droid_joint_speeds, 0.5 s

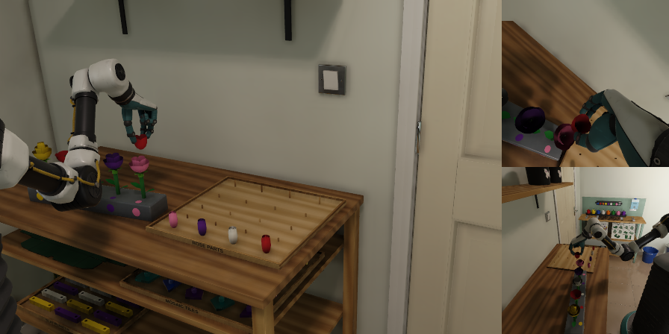R joints 47 15 89 -5 -102 22, 584 -379 235, 0 0 -100, 85 -53 0, 33, tips 16 21 125, 24 69 125, 6 69 125, -10 41 60, -22 40 54. Torso joints 380. Base. Camera -880 -610 693, 93 -5 -37, -7 -100 -5

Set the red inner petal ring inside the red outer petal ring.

[0.21, -0.54, -0.39, -0.49, 0.17, 0.05, 0.81, 0.000, 0.000, 0.000, 0.000, 0.000, 0.000, 0.000, 0.000, 0.000, 0.000, 0.000, 0.000, 0.000, 0.000, 0.000, 0.000, 0.000, 0.000, 0.000]
